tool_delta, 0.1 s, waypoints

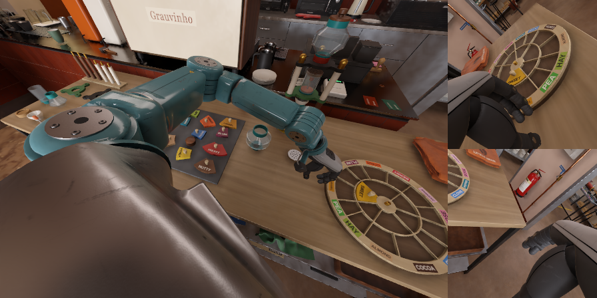R 490 320 -274, 0 100 0, 95 0 31, 96, tips 15 -12 123, 21 106 124, 4 106 125. L 290 433 227, 1 100 1, -99 1 17, 25, tips 15 -27 124, 24 -67 125, 7 -67 125. Base. Head 52 52. Camera 522, 0 78 62, 100 0 0

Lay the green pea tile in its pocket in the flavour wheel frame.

R500500500500500500500t500500500 L500575500498502518501t500500500i500500500m500500500 B500500500 E499500
